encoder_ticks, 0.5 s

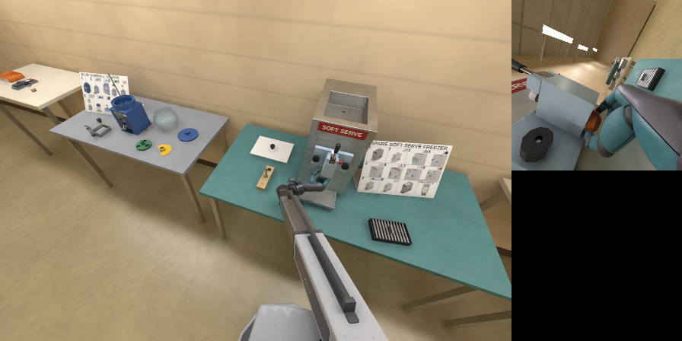R joints -26 61 246 74 90 42, 763 115 209, 90 -30 31, -31 -95 -1, 16, tips 16 24 121, 16 76 123, 7 35 84, -8 31 76, -18 31 68. Torso joints 704. Base. Head 21 48. Camera 27 200 961, 62 24 -75, 36 -93 0
1754,2744,246,2891,3077,2520,16,16,24,121,16,76,123,7,35,84,-8,31,76,-18,31,68,704,0,0,2048,2289,2599

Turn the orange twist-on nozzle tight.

1844,2688,156,2559,2747,2784,0,17,38,118,17,57,120,7,33,76,-8,29,69,-15,30,61,704,0,0,2048,2289,2599
